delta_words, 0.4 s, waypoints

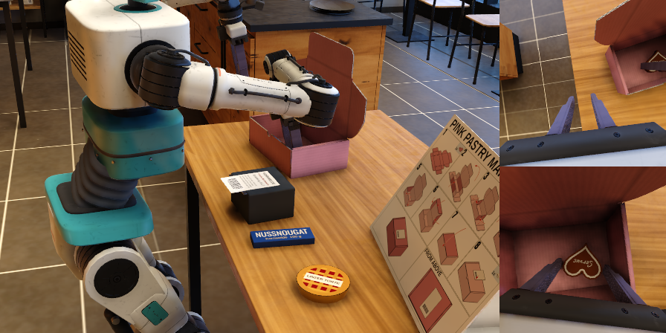R 131 691 1534, 21 98 4, 17 0 -99, 102. L -13 555 1799, 19 98 9, 26 4 -97, 40. Base. Camera 1511, 1 43 90, 100 -1 0

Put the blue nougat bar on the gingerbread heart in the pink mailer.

R up 20 tipaway 0 L tipaway 0 close 1 B500500500
